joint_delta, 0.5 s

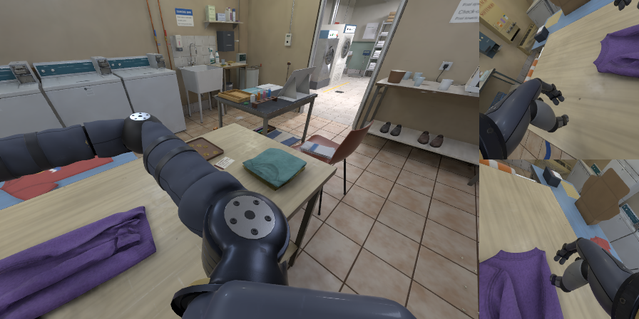R joints 99 43 -92 91 68 -71 54, 647 -211 967, -1 0 -100, 100 -4 -1, 29, tips 15 25 124, 24 69 125, 6 69 125, -10 41 66, -22 39 59. L joints 78 30 -67 113 50 -99 69, 532 70 955, 0 0 -100, -100 3 0, 29, tips 15 -25 125, 24 -69 126, 7 -69 125, -10 -41 66, -21 -40 59. Torso joints 599. Base. Head -84 35. Camera 60 -88 1328, 9 -81 -57, -99 -11 0

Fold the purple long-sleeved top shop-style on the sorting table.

R501499500500500499501499t500500500i500500500m500499500r500500500l500500500 L499502500501500501500501t500500500i500501500m500500500r500500500l500500500 B500500386
